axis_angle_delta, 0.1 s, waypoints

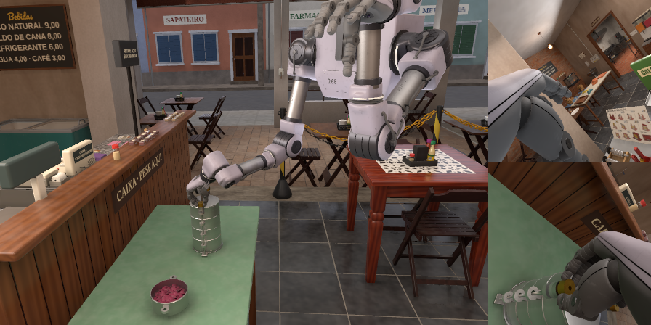R 421 -411 1022, -27 -13 -95, 44 -90 -1, 17, tips 14 31 124, 22 63 125, 5 63 125, -11 40 59, -27 38 54. L 566 291 1588, 57 5 -82, -82 -2 -57, 96, tips 15 12 123, 26 -105 124, 5 -106 125, -16 -106 122, -40 -102 103. Base. Camera 1082 677 1601, -60 -74 -31, -77 64 -3

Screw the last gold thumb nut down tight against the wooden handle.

right position: 0.1 -0.1 0.1; rotation: -0.03 0.02 -1.00 21.1; gripper: 0.3; thumb: 0.3 2.0 -0.7; index: -0.1 -0.9 -0.3; middle: 0.0 -0.9 -0.4; ring: 0.0 0.1 -0.2; little: 0.0 0.1 -0.2
left position: 0.0 0.0 0.0; rotation: -0.12 0.94 -0.32 0.1
base: 0.0 0.0 0.0
